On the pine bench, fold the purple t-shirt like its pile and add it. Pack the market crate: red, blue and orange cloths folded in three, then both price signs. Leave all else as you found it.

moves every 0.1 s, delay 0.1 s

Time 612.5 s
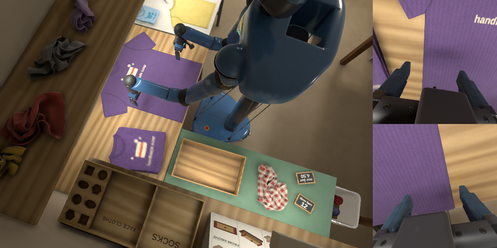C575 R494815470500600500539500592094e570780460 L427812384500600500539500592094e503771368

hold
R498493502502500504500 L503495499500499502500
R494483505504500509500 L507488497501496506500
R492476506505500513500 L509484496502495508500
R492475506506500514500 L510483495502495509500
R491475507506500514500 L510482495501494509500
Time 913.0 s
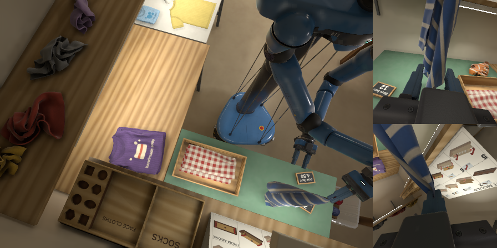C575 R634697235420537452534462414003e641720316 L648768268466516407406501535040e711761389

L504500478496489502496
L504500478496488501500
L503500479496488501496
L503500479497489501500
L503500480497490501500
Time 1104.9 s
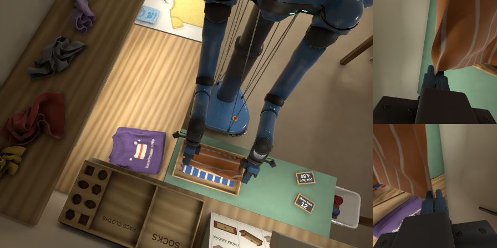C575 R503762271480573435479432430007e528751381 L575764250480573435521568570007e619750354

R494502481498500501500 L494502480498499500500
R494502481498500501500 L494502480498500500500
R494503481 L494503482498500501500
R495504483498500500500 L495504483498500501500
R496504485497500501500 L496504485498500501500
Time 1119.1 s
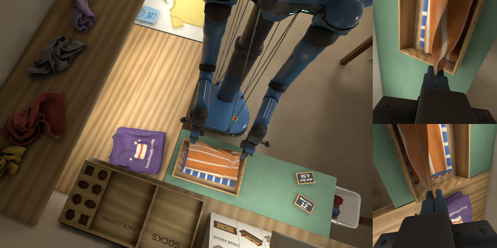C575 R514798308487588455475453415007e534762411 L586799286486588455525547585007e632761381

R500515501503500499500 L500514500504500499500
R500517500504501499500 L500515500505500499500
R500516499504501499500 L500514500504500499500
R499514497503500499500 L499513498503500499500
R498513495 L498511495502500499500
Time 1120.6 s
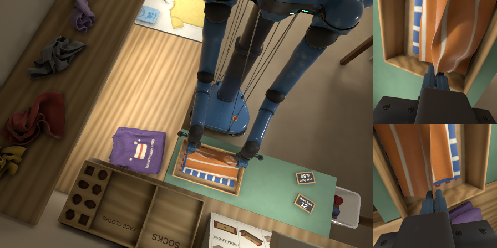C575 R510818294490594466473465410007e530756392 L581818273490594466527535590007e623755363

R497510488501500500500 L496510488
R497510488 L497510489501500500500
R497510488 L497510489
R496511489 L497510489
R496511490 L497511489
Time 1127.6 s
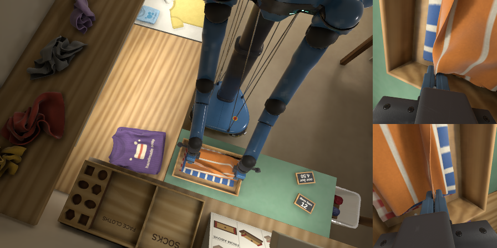C575 R510830282489593464473463411007e528748377 L580830257490593464527537589007e617744345

hold
hold
hold
hold
hold
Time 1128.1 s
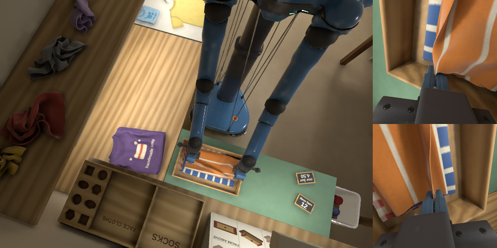C575 R510830282489593464473463411007e528748377 L580830257490593464527537589007e617744345

hold
hold
hold
hold
hold
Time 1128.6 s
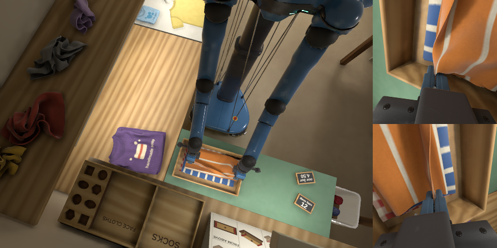C575 R510830282489593464473463411007e528748377 L580830257490593464527537589007e617744345

hold
hold
hold
hold
hold
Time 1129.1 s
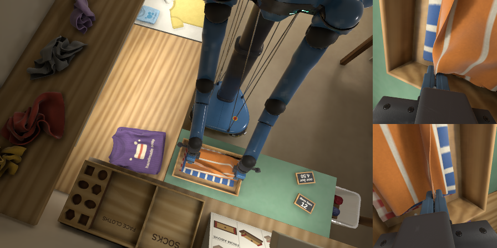C575 R510830282489593464473463411007e528748377 L580830257490593464527537589007e617744345

hold
hold
hold
hold
hold
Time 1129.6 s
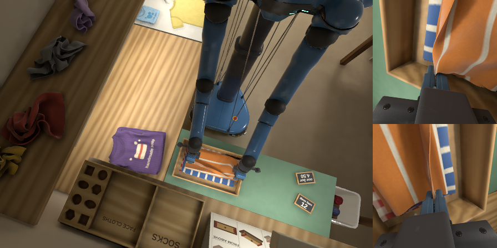C575 R510830282489593464473463411007e528748377 L580830257490593464527537589007e617744345

hold
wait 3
R500500500500500500510 L500500500499500501510
R499500499500500500522 L500500500499500501522
R499499498
R499499498500500500530 L500499499500500500529
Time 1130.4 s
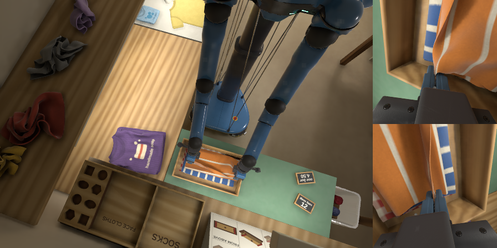C575 R509830281489593464473463411007e528747376 L580830257489592463527538588007e617745346

R499499497499500500500 L499499497
R499498496498500501500 L499498496499500500500
R498497493497500501500 L498497494497500501500
R498496491497500501500 L498495492496500501500
R497494490497500501500 L498494491497500501500
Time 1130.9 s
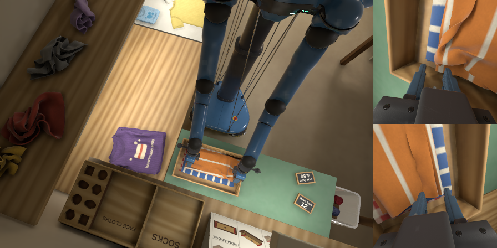C575 R508829279488591461474460412037e528746375 L580829255488591461527541587036e617744345

R497493490497500501500 L497493492497500501500
R496491490496500501500 L497491492496500501500
R496489491495500501500 L497490493496500501500
R497487493495500501500 L497486495495500502500
R497483494496500501500 L498483497495500502500
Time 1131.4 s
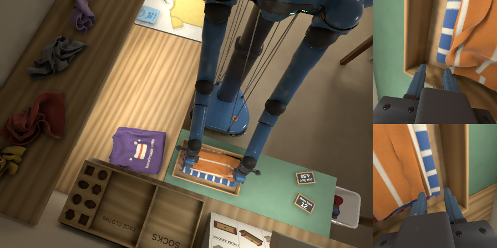C575 R507824273487588455475453416037e527746375 L578824250486588455526547584036e617745346

R498478498498500501500 L499479500
R499475502 L500475503
R501473507501500500500 L501473509501500499500
R503471511502500500511 L503471514502500499511
R505471518503500499500 L505471520503500499500
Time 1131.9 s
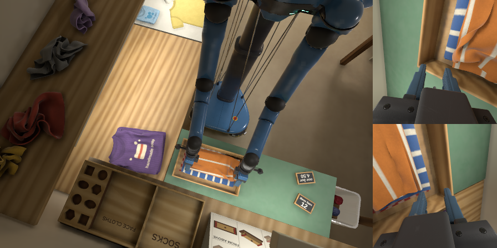C575 R506811274486587453475451416037e529750381 L578811252486587453525550583036e620750353

R507472524504500498520 L507472525504500499521
R509475530505500498500 L509475530506500498500
R511478534506500498521 L510479534507500498512
R512483537507500498500 L511483538507500498500
R512487539507500498510 L512487540507500498509
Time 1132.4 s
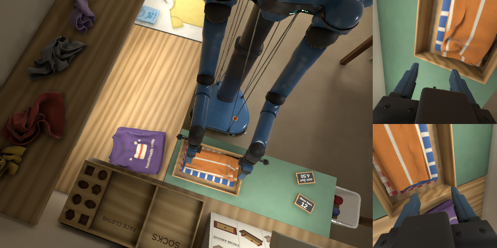C575 R511797289489591461474459413066e531756392 L583797268488591461527541587066e624756363

R512489540507500498500 L512489539507500498500
R511491538507500498509 L511491538507500498510
R510493534507500498500 L510494534506500498500
R508496528506500499500 L508496528505500498500
R505498516 L505498516504500499500
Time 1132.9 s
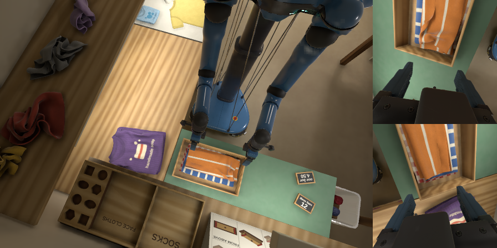C575 R517792309492596472472470409085e533760402 L589792288491595471528530591085e629760374

hold
hold
hold
hold
hold
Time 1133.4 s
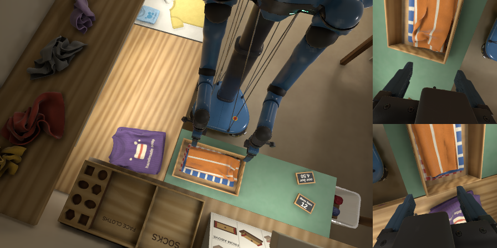C575 R517792312492596473472472408085e533760403 L589792290492596474528528592085e629760374

B501500500
B506500500
B513500500
B520500500
B525500500
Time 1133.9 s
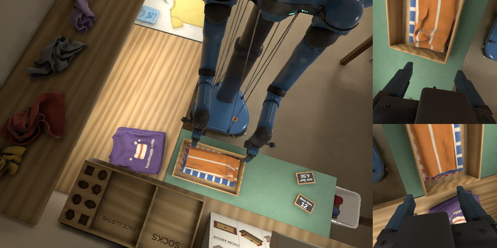C575 R517791309492596473472472408085e532760398 L589791288491596473528528592085e627760369

B529500500
B531500500
R500500500 B531500500
B530500500
B527500500
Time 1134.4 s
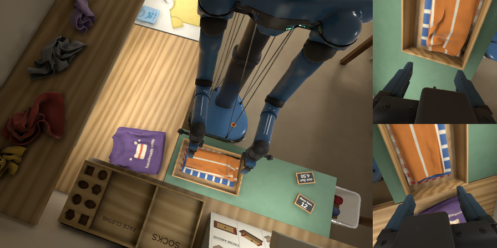C575 R511792292492596474472472408085e527760382 L584792271492596474528528592085e623760353

B523500500
B518500500
B512500500
hold
hold
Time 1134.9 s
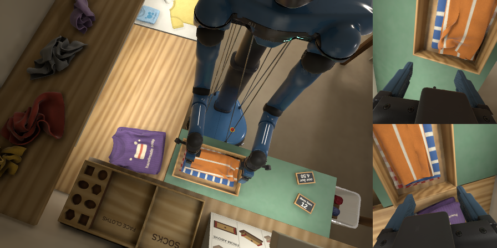C575 R508792282492596474472473408085e524760374 L581792261492596474528527592085e620760345

hold
R502506503502500499489 L492506506502500499489
R503516501504500499478 L483516507504500499478
R502520499505500499500 L480520506505500499500
R502520499505500498468 L480519507505500498474
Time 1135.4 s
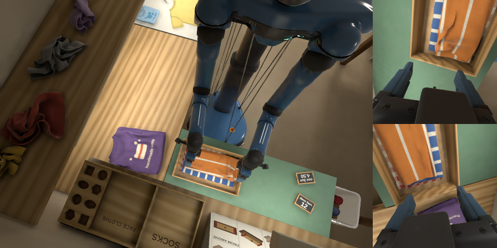C575 R510796284493597477472476407085e525759373 L576796264493597477528524593071e618759344

R503519501505500498500 L481519508505500498500
R504518503505500498475 L483518509505500499490
R504518503505500498500 L483518509505500499500
R503519503504500499492 L483519509505500499491
R502520501504500499500 L483520508504500499500
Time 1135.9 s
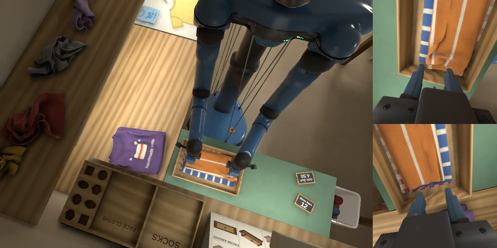C575 R511807284496599487471486405035e524759370 L566807268496599487529514595035e613757341

R502521501504500498493 L483520507504500499493
R502520501504500499500 L484520507504500499500
R502521502504500499493 L484520507504500499493
R502521502503500499500 L485521508504500499500
R502521502503500499493 L485521508503500499493
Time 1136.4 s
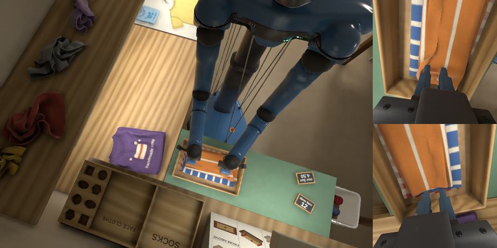C575 R512819285498600495471495404020e524757367 L557819272499600495529505596019e607754337

R503521501503500499500 L485521507503500499500
R502520501503500499500 L486520506503500500500
R501512501502500499500 L492512503502500500500
L498504501
hold
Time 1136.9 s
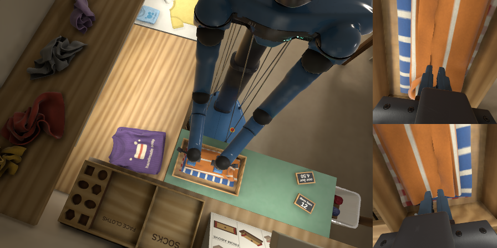C575 R513828285500600500471500404013e524756364 L551828275500600500529500596012e602752334

hold
L500499501
hold
R499500499 L499500499
hold
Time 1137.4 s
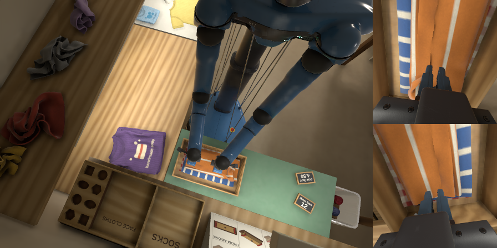C575 R513828286500600500471500404013e523756364 L551828275500600500529500596012e602752334

R500500499
hold
hold
hold
R500504499 L500504500
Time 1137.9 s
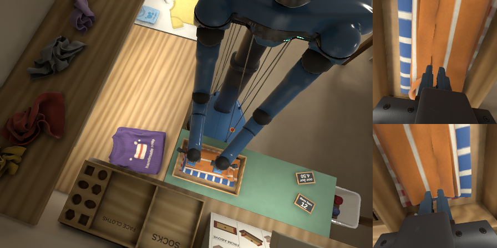C575 R513828285500600500471500404013e523756364 L551828275500600500529500596012e602752334

R499509498 L500509499
R499511498 L500510498
R499510498 L500510499
R499510497 L500510499
R499509498 L500509499
